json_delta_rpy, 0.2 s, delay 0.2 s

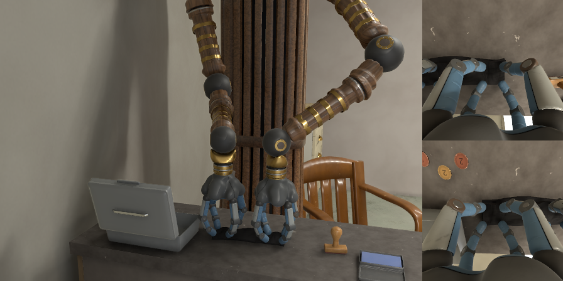R 537 32 24, 0 0 -100, 67 75 0, 49, tips 0 -35 179, 35 0 178, 0 34 179, -35 0 179. L 527 193 24, 0 1 -100, -75 66 1, 51, tips 0 35 179, 35 0 179, 0 -35 179, -35 0 179. Camera 1720 426 577, -92 -33 -21, -34 94 -1

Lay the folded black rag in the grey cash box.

{"right": {"position": {"x": 0.2, "y": 1.4, "z": -0.8}, "rotation": {"roll": 0.2, "pitch": 0.1, "yaw": 0.0}, "grip": 0.21, "thumb": {"thumb_x": 0.0, "thumb_y": 3.9, "thumb_z": 0.0}, "index": {"index_x": -3.2, "index_y": 0.1, "index_z": -0.1}, "middle": {"middle_x": 0.1, "middle_y": -3.4, "middle_z": -0.2}, "ring": {"ring_x": 3.4, "ring_y": 0.0, "ring_z": 0.0}}, "left": {"position": {"x": 0.2, "y": -1.3, "z": -1.0}, "rotation": {"roll": -0.5, "pitch": -0.2, "yaw": 0.0}, "grip": 0.21, "thumb": {"thumb_x": 0.0, "thumb_y": -2.6, "thumb_z": 0.3}, "index": {"index_x": -3.6, "index_y": -0.1, "index_z": -0.1}, "middle": {"middle_x": 0.0, "middle_y": 3.4, "middle_z": 0.0}, "ring": {"ring_x": 3.6, "ring_y": -0.2, "ring_z": -0.1}}}
